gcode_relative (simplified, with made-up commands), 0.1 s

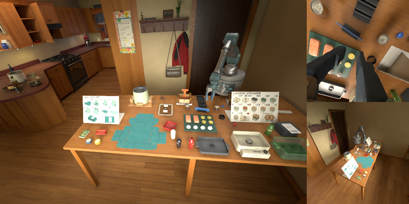R 569 -181 967, 1 -1 -100, -36 93 -1, 34. Base. Camera 1851 -239 1730, -76 -36 -55, -38 92 -7

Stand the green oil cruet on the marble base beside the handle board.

G91 G1 X11.5 Y20.3 Z-1.8 A-0.3 B0.0 C6.8 S33.8
